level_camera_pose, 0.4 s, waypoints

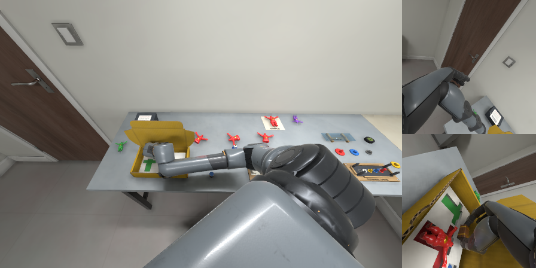R -235 613 378, 6 87 48, -98 -4 20, 15, tips 16 24 123, 25 66 125, 6 45 63, -13 42 57. L -524 217 128, 43 45 78, 90 -14 -41, 96, tips 17 13 122, 29 -106 123, 6 -107 125, -18 -107 121. Base. Head -35 50. Camera 645, 0 77 64, 100 0 0
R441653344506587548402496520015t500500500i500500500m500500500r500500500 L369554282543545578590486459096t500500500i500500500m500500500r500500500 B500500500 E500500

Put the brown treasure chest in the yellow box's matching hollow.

R442653344500584554403488519000t502512497i499489497r500499501
